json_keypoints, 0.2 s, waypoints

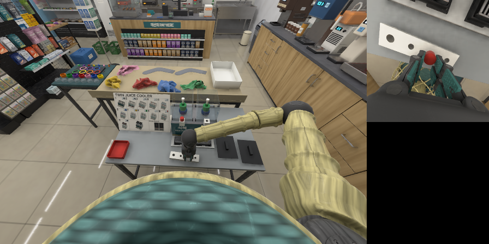R 460 -21 63, 0 0 -100, -3 -100 0, 24. Base. Head 1 50. Camera 127 2 819, 64 2 -77, 3 -100 0
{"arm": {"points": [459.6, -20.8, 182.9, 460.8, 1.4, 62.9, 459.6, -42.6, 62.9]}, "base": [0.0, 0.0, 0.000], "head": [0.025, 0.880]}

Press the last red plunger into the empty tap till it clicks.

{"arm": {"points": [459.6, -21.1, 182.8, 460.6, -3.8, 62.9, 459.7, -37.9, 62.8]}}
